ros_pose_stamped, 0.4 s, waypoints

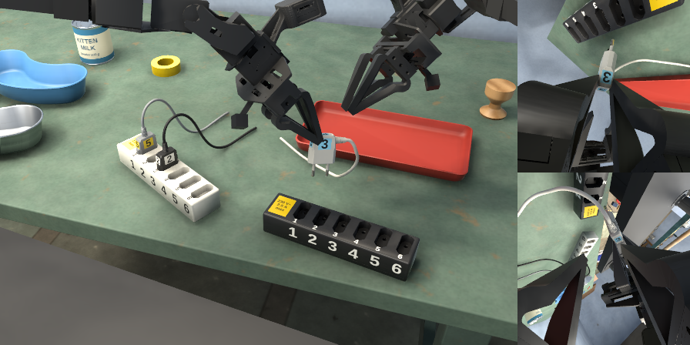R 434 -140 968, -59 52 -62, -81 -41 43, 38. L 379 -110 948, 21 -64 -74, 75 59 -30, 13. Camera -147 -268 1322, 71 32 -62, 39 -92 -2
right_pose: {position: {x: 0.4335, y: -0.1400, z: 0.9678}, orientation: {x: -0.718, y: 0.542, z: 0.436, w: 0.033}}
right_gripper: {position: 0.0380}
left_pose: {position: {x: 0.3789, y: -0.1099, z: 0.9479}, orientation: {x: 0.361, y: 0.860, z: -0.272, w: 0.238}}
left_gripper: {position: 0.0128}

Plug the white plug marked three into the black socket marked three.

right_pose: {position: {x: 0.4281, y: -0.1647, z: 0.9566}, orientation: {x: -0.754, y: 0.486, z: 0.439, w: 0.044}}
left_pose: {position: {x: 0.3913, y: -0.1286, z: 0.9318}, orientation: {x: 0.370, y: 0.844, z: -0.305, w: 0.241}}
left_gripper: {position: 0.0028}
